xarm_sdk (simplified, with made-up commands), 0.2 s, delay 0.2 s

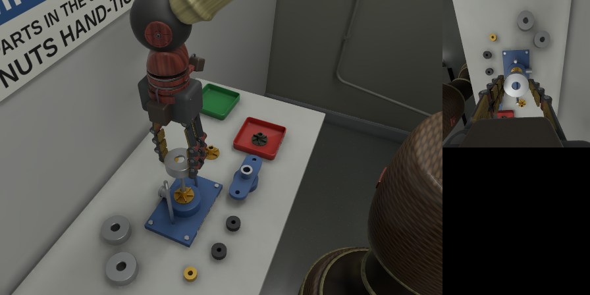R 543 381 172, 0 1 -100, 98 18 0, 58. Camera 230 692 670, 39 -56 -73, -82 -57 0
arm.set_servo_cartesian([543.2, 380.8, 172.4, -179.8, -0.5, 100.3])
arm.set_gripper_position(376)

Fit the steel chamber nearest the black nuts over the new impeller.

arm.set_servo_cartesian([543.7, 380.0, 163.1, -180.1, -0.4, 100.3])
arm.set_gripper_position(341)
